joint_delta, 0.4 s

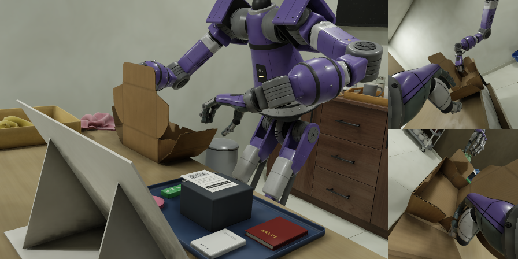R joints 54 30 -36 92 61 -66 -57, 528 -96 45, 29 -4 -96, 15 99 1, 0, tips 17 40 105, 19 54 108, 7 45 62, -10 43 56. L joints 56 72 -49 89 144 -57 -91, 454 267 141, 14 -45 -88, -25 84 -47, 45, tips 16 -20 124, 21 -79 126, 4 -80 125, -13 -82 122. Torso joints 460. Base. Camera 1156 1148 417, -56 -79 -25, -82 57 4

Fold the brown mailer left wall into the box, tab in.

R494498497492498509492500t504521485i505479483m500500500r500500500 L477418501428505468430510t500507501i500497500m500499501r500500500 B500500500
